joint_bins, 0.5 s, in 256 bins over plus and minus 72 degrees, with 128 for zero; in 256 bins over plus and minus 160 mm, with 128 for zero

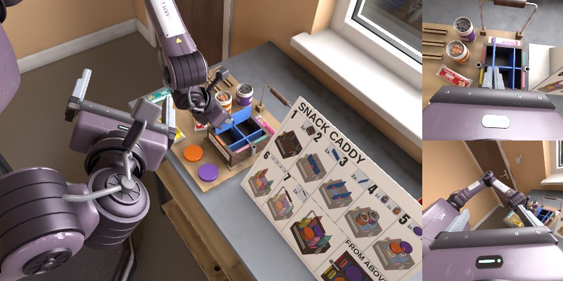R joints 79 47 -54 91 -62 60 -98, 478 -50 507, -31 94 -17, 88 21 -43, 110. L joints 90 36 -115 91 -74 -36 17, 564 281 111, 40 43 -81, 74 -67 0, 3. Torso joints 736. Base. Camera 689 -402 894, -15 60 -79, 97 24 0

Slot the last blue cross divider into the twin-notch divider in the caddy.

128 128 128 128 128 128 128 255 124 127 126 124 133 126 126 0 128 128 128 128
